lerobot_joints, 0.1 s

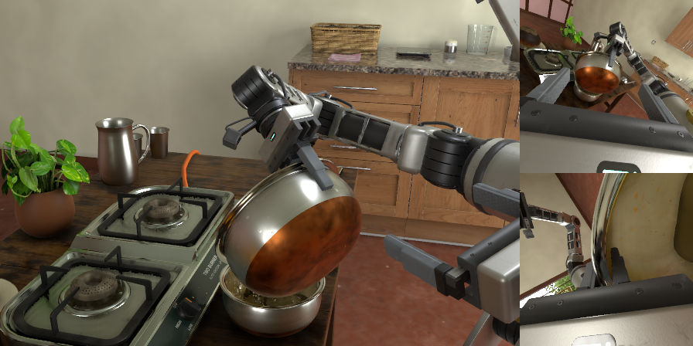R joints 99 80 -74 109 -32 83 33, 342 -222 295, -7 82 -57, 5 -57 -82, 16. L joints 57 32 -20 105 -60 71 -15, 407 56 373, -7 -100 -7, -96 5 26, 110. Torso joints 274. Camera 818 375 614, -49 -79 -36, -85 52 1
{"right_j1.pos": 98.7, "right_j2.pos": 79.9, "right_j3.pos": -74.4, "right_j4.pos": 109.0, "right_j5.pos": -32.5, "right_j6.pos": 83.1, "right_j7.pos": 33.2, "right_grip.pos": 15, "left_j1.pos": 57.4, "left_j2.pos": 32.1, "left_j3.pos": -19.6, "left_j4.pos": 105.4, "left_j5.pos": -59.7, "left_j6.pos": 70.9, "left_j7.pos": -15.0, "left_grip.pos": 100, "t1.pos": 273.6}

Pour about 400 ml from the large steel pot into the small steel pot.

{"right_j1.pos": 98.8, "right_j2.pos": 80.3, "right_j3.pos": -74.0, "right_j4.pos": 108.4, "right_j5.pos": -31.9, "right_j6.pos": 83.8, "right_j7.pos": 32.6, "right_grip.pos": 0, "left_j1.pos": 57.3, "left_j2.pos": 32.2, "left_j3.pos": -19.5, "left_j4.pos": 105.5, "left_j5.pos": -59.7, "left_j6.pos": 70.9, "left_j7.pos": -15.0, "left_grip.pos": 100, "t1.pos": 274.0}
